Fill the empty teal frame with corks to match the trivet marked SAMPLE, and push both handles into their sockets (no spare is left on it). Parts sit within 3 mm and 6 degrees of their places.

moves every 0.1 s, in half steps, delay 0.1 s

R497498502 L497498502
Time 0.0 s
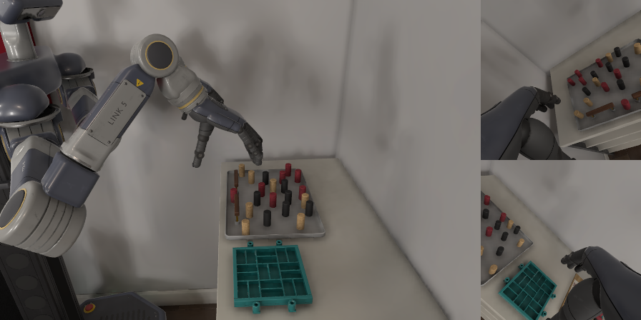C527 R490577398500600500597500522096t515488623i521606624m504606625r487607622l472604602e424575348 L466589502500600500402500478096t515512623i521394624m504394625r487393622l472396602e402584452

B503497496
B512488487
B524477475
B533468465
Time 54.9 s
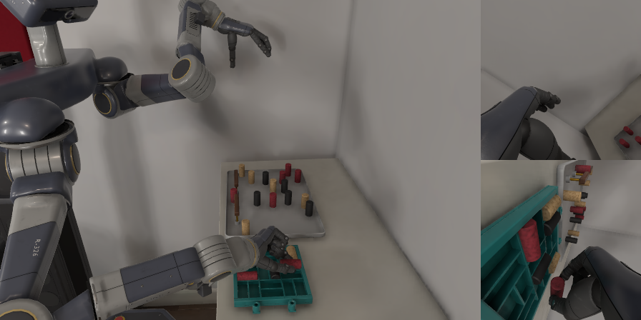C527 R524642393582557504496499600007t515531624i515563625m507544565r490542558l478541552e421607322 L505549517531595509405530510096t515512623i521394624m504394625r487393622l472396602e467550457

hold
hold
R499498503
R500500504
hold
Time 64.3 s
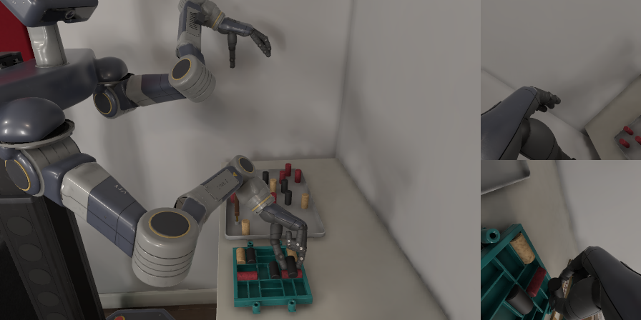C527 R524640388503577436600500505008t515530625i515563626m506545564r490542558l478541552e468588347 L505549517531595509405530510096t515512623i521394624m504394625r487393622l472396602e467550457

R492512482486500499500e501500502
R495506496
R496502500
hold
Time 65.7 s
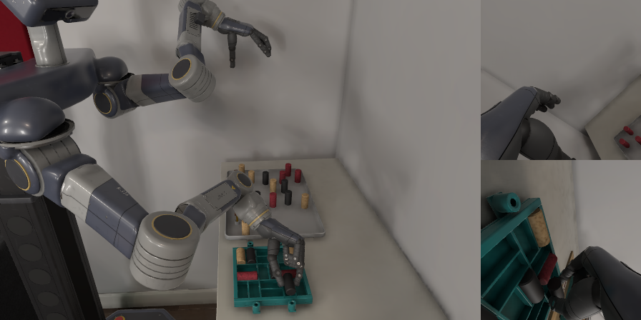C527 R523646384502571430600501504010t515529625i515563626m506545564r490542558l478541552e468590347 L505549517531595509405530510096t515512623i521394624m504394625r487393622l472396602e467550457

Rt500497500i499504500
Rt500498500i500503500
Rt500500499m500501503r500498503l500499502
Ri500500499m500501504r501497504
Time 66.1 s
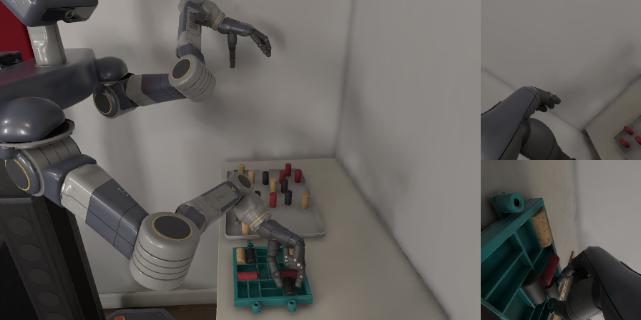C527 R523647384502571430600501504014t515526625i515567626m506545564r490542558l478541552e467590348 L505549517531595509405530510096t515512623i521394624m504394625r487393622l472396602e467550457

Rt500501500m500500505r500499506l500499505
R498490501i500499499m500497505
R498474501i500499500m500498504r500501503l501499504
R497458511506500499500t500501500m500499504r500500502l500500502
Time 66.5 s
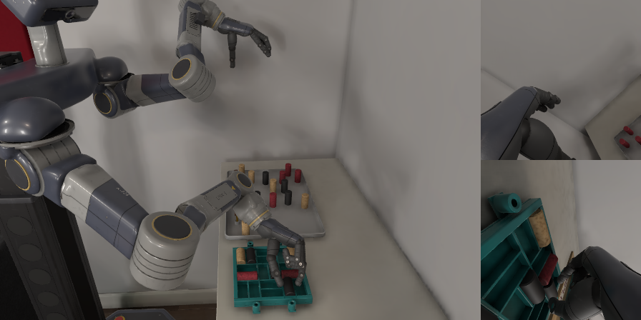C527 R523644384502571430600501504012t515527625i515567625m506543571r490540564l478539558e468589347 L505549517531595509405530510096t515512623i521394624m504394625r487393622l472396602e467550457

R496444528516500500500r500500502l501500502e506476499
R496446553529500502500t500498500i500502500
R498462580543500502500m500501501
R496480595552500502500
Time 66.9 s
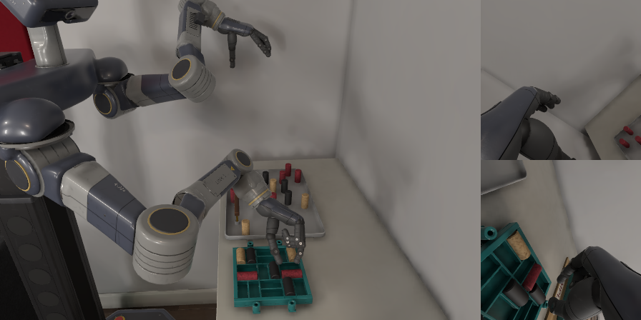C527 R523634396502585447600501504014t515526625i515568625m506543574r490540566l479539560e469588348 L505549517531595509405530510096t515512623i521394624m504394625r487393622l472396602e467550457

R496490600555500503500e501530518
R496496600557500502500e498532517
R496498600557500502500e496540516
R495498598557500502500e492548518
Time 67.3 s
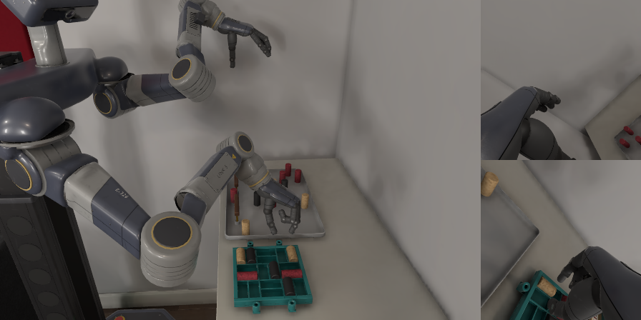C527 R522634416500598481600501504016t515525625i515569625m507544574r490540566l479539560e469593351 L505549517531595509405530510096t515512623i521394624m504394625r487393622l472396602e467550457

R495498598557500502500e489550520
R496500600557500502500e485552523
R496502600557500502500e482554525
R495504598557500502500e478558527
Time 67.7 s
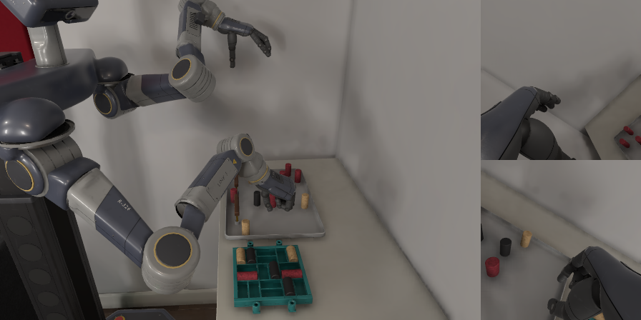C527 R522634443498596529600501504016t515525625i515569625m507544574r490540566l479539560e466606357 L505549517531595509405530510096t515512623i521394624m504394625r487393622l472396602e467550457

R496508600557498502500e474560531
R497514590551500500500e472556531
R496516572542500501500
R495516547528500500500
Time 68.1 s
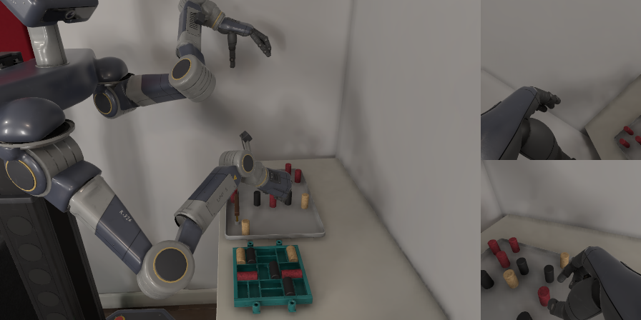C527 R521635462497580560600501505016t515525625i515569625m507544574r490540566l479539560e462616362 L505549517531595509405530510096t515512623i521394624m504394625r487393622l472396602e467550457

R497512523513500499500
R499508505
hold
hold
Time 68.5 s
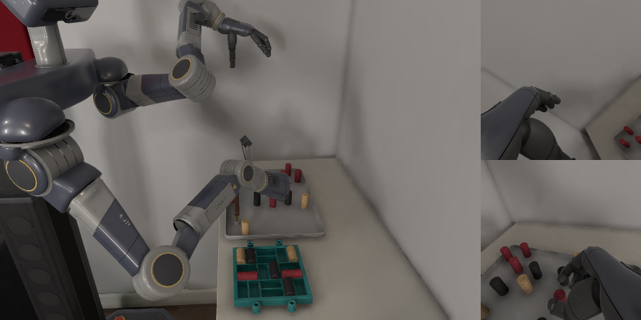C527 R521638467496574567600500505016t515525625i515569625m507544574r490540566l479539560e458621365 L505549517531595509405530510096t515512623i521394624m504394625r487393622l472396602e467550457

hold
R499502498
R498508497
R498518497
R499526498
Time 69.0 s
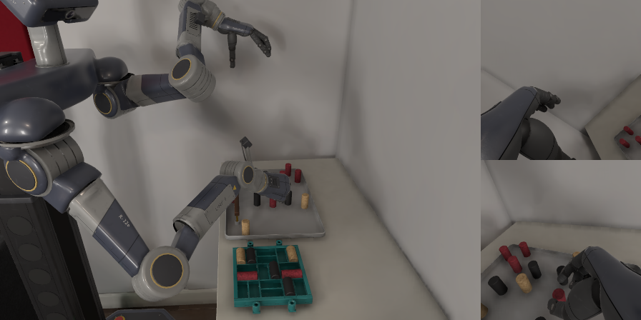C527 R521639467496574567600500505016t515525625i515569625m507544574r490540566l479539560e457622365 L505549517531595509405530510096t515512623i521394624m504394625r487393622l472396602e467550457

R499530498
R497530499
R497520499
R497512499t500506500i500496500
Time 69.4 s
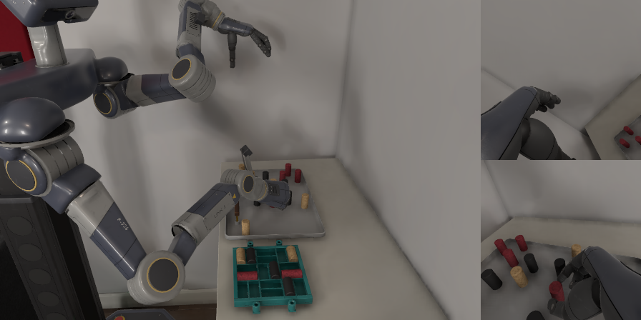C527 R521646466496574567600500505016t515525625i515569625m507544574r490540566l479539560e455624365 L505549517531595509405530510096t515512623i521394624m504394625r487393622l472396602e467550457

R497506499i500495500
R498504501t500506500i500495500
Rt500505500i500495500
Rt500503499i500497499
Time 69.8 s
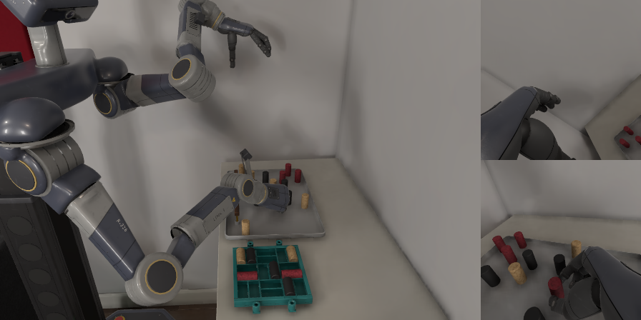C527 R521647466496574567600500505009t515530625i515565626m507544574r490540566l479539560e454625365 L505549517531595509405530510096t515512623i521394624m504394625r487393622l472396602e467550457

Rt501507498i501493498m500500498r500500498l500500498
Rm500500497r500500497
Rt500509498i501492498m500500497r500500497l500500497
Rm500500497r500500497
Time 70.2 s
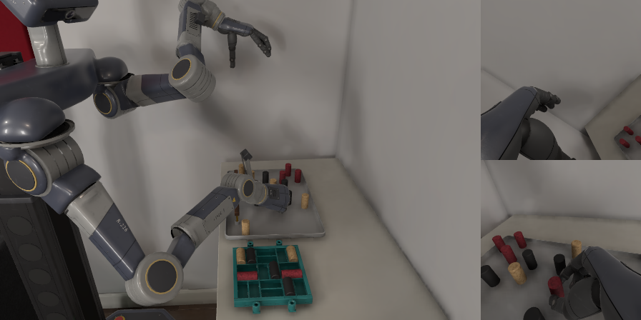C527 R521647466496574567600500505007t515531625i515564625m507544572r490540564l479539558e454625365 L505549517531595509405530510096t515512623i521394624m504394625r487393622l472396602e467550457

R497496499m500500497r500500497l501500498
R497486499t501508498m500500497r500500497l501501498e510490497
R498472497499498498500e515484494
R498460489494494494500m500500497r500501497l500500498e518476487
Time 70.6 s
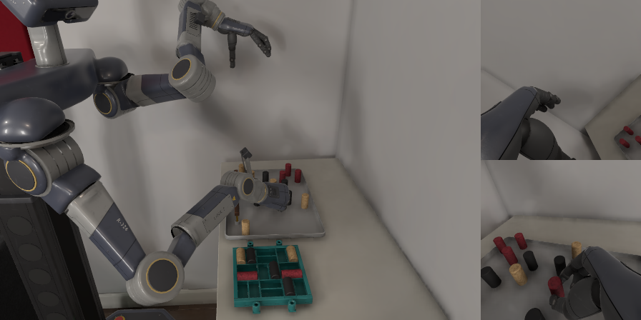C527 R521644466496575566600499506007t515532625i515564625m507544568r490540560l479540555e456623364 L505549517531595509405530510096t515512623i521394624m504394625r487393622l472396602e467550457

R498454478488488488500
R499464463479478480500m500500497l500501498
R501478451473470474500
R500488444471468471500m500501499r500501499
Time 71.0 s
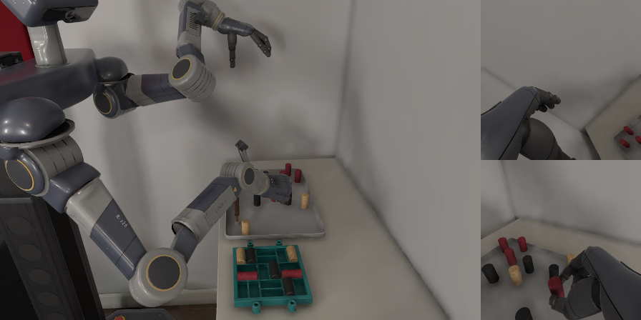C527 R522637458498584555597488522007t515532625i515564625m507544565r490541558l479541553e459616357 L505549517531595509405530510096t515512623i521394624m504394625r487393622l472396602e467550457

R499494443470466469500e502458448
R497496444470466469500e502454448
R500496444468466470500
R498498445468466470500
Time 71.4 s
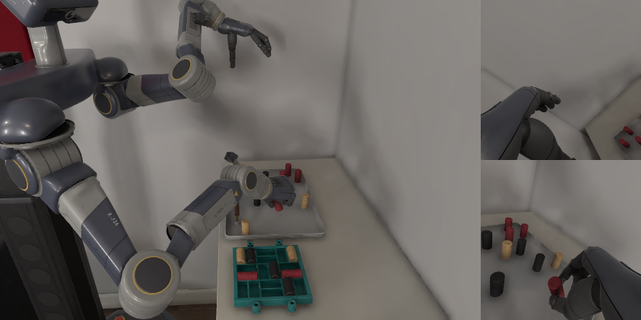C527 R522637446507593537585475546008t515532625i515564625m507545565r490542558l479541553e458609348 L505549517531595509405530510096t515512623i521394624m504394625r487393622l472396602e467550457

R497498444470466469500
R497498444470466469500
R497498444468466470500
R497500444468466470500e486448460
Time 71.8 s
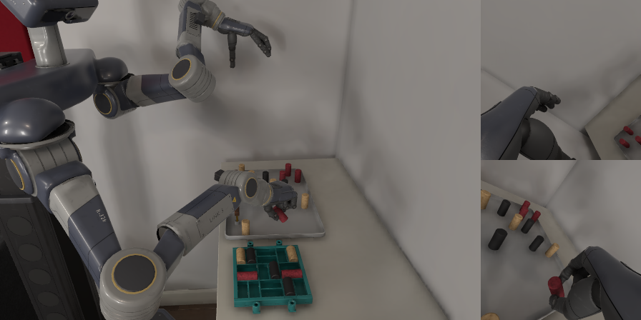C527 R523637431524596516560472575008t515532625i515564625m507545565r490542558l479541553e455597336 L505549517531595509405530510096t515512623i521394624m504394625r487393622l472396602e467550457

R497500444470466469500e485444462
R497500444470466469500e481448465
R497500444468466470500
R496500442468466470500
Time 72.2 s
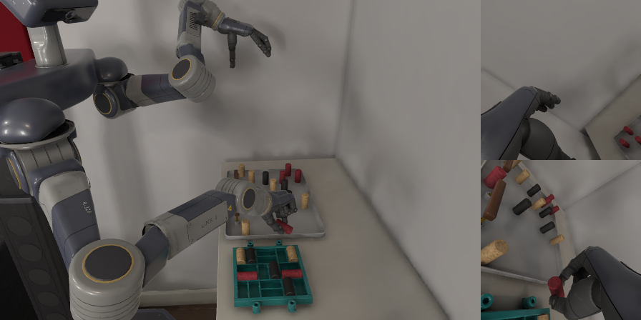C527 R523637420541591504536479591008t515532625i515564625m507545565r490542558l479541553e452589329 L505549517531595509405530510096t515512623i521394624m504394625r487393622l472396602e467550457

R496502442470466469500
R498506441470466469500
R497510444469468472500
R498514453474472476500
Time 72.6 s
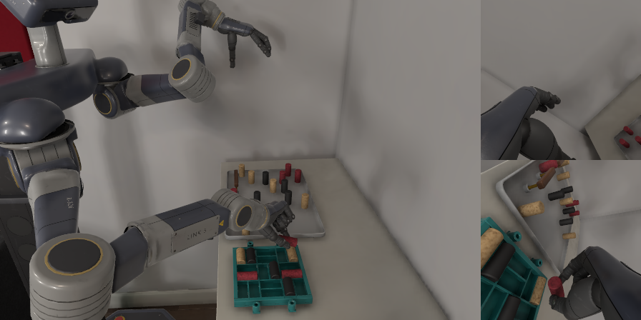C527 R524638406561579498509496600008t515532625i515564625m507545565r490542558l479541553e446581323 L505549517531595509405530510096t515512623i521394624m504394625r487393622l472396602e467550457

R499514466482478481500e479500487
R498514480488488488500e491504496
R499508494494496494500
R498504501
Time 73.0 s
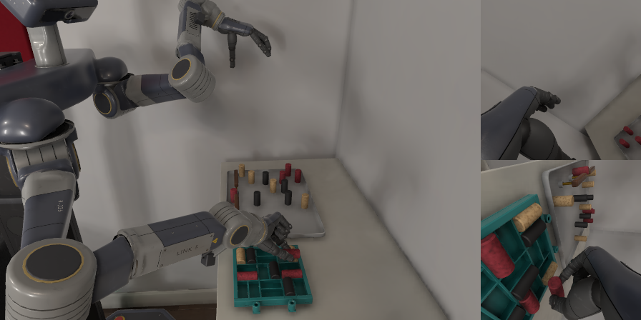C527 R524641399571570497496508600008t515532625i515564625m507545565r490542558l479541553e441581320 L505549517531595509405530510096t515512623i521394624m504394625r487393622l472396602e467550457

hold
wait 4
R498498504
hold
hold
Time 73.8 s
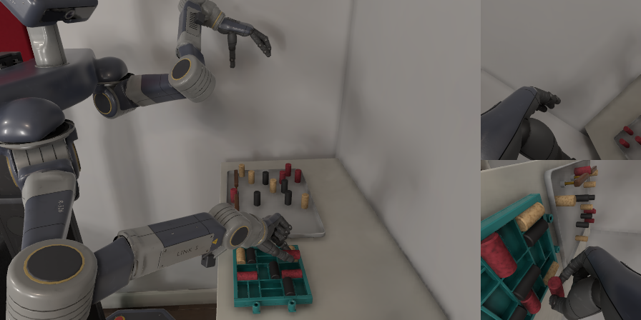C527 R524641400571571497496508600008t515532625i515564625m507545565r490542558l479541553e441581320 L505549517531595509405530510096t515512623i521394624m504394625r487393622l472396602e467550457

hold
R499500498
R500502493498500501500
R501508495
R499514498t501506499i501494499
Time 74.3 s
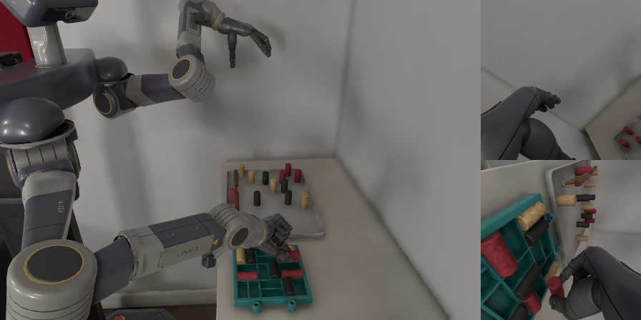C527 R524641399570571497496509599008t515532625i515564625m507545565r490542558l479541553e441581320 L505549517531595509405530510096t515512623i521394624m504394625r487393622l472396602e467550457

R497514502t500502500i500498500
R498510501t500499500i500501500
R498506501t500498500i500502500
Rt500497500i500503500
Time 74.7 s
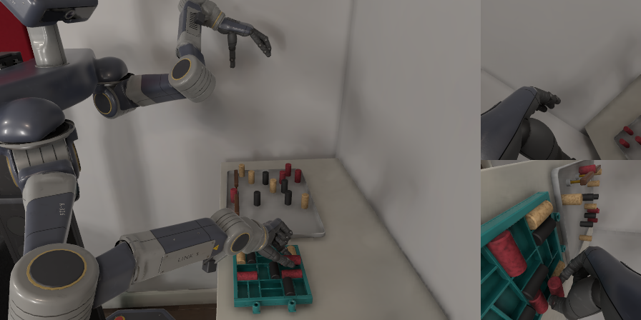C527 R524644398570571497496509600009t515531625i515565626m507545565r490542558l479541553e440583320 L505549517531595509405530510096t515512623i521394624m504394625r487393622l472396602e467550457

Rt500497500
Rt500497500i500501500m500500502r500500502l500499502
Rm500501504r500500504
Rm499499506r500499503l501498503
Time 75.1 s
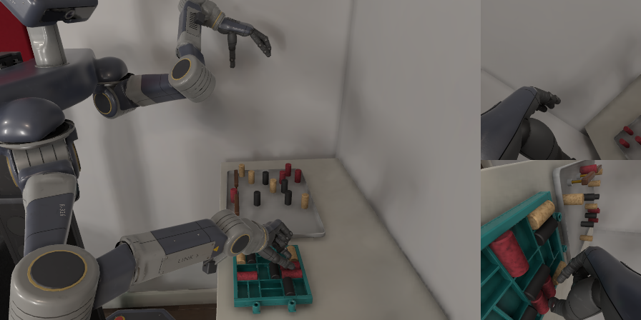C527 R524645398570571497496509600014t514527625i515568626m507545565r490542558l479541553e440583320 L505549517531595509405530510096t515512623i521394624m504394625r487393622l472396602e467550457

R499496503m499500504l501498503
R498480504r500500502
R497460506m500500502r500500502l500500502e506472499
R498440524500502500500m500500502e518454503
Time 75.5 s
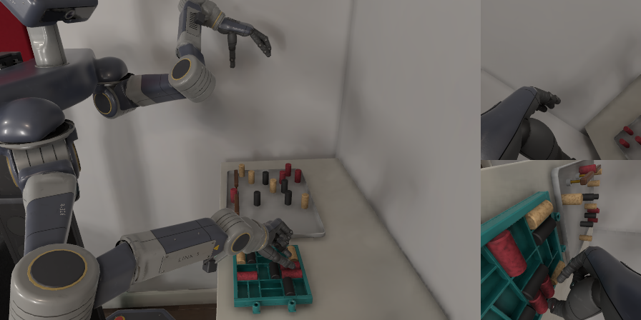C527 R524642399570571497496509599015t514527625i515568626m506545570r490541562l479538557e441580320 L505549517531595509405530510096t515512623i521394624m504394625r487393622l472396602e467550457

R500434547502506499500t501498499i500501499m500500502r499500502l500500501e535452516
R500450574501508497500m500500502l500500502e549480529
R501474597501510495500r500500502e561528545
R504488609503514494500e568564560
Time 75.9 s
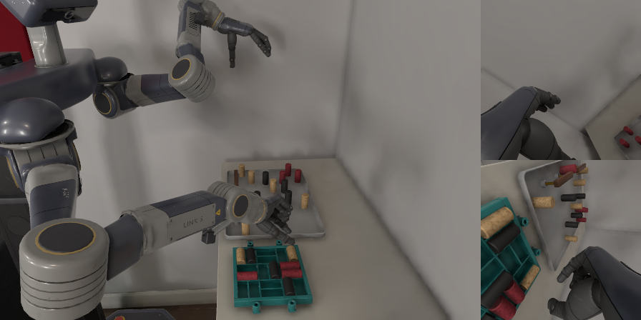C527 R525631408571570494499509600016t515525624i515568625m506544573r490541564l479538558e447574323 L505549517531595509405530510096t515512623i521394624m504394625r487393622l472396602e467550457

R505494615503516494500m500499501e572576579
R504496618503516494500r500499501e571570593
R502498617503516494500e565554603
R502500617503516494500e560542613
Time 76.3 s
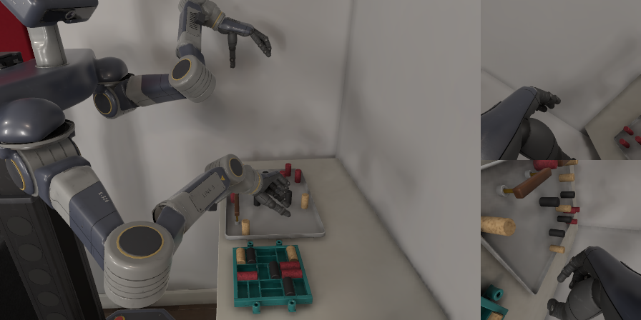C527 R526629436573567487512506599016t515525624i515569625m506543574r490540566l479538559e466591346 L505549517531595509405530510096t515512623i521394624m504394625r487393622l472396602e467550457

R503500619503516494500e552530620
R502500617503516494500
R502500617503514494500
R503502616503514494500e521502631
